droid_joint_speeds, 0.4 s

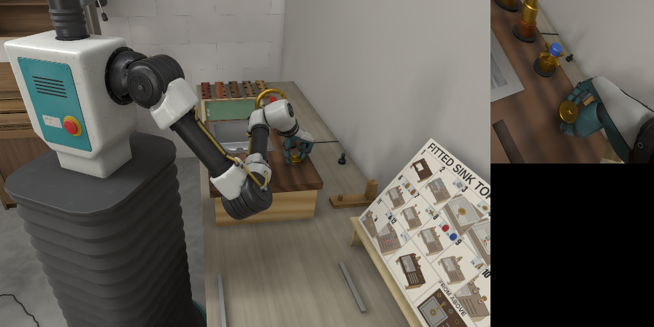R joints -4 39 116 14 -81 46, 416 -423 169, -1 1 -100, 86 -52 -1, 43, tips 15 16 125, 24 74 125, 6 74 126, -10 43 56, -22 42 51. Torso joints 445. Base. Camera -594 -624 786, 79 30 -54, 36 -93 1

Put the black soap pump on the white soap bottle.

[0.22, 0.15, 0.16, 0.22, -0.31, 0.01, 0.43, 0.000, -0.009, 0.000, 0.000, 0.017, 0.000, 0.000, 0.016, 0.000, 0.001, -0.006, 0.017, 0.000, -0.005, 0.009, 0.000, 0.000, 0.000, 0.000]
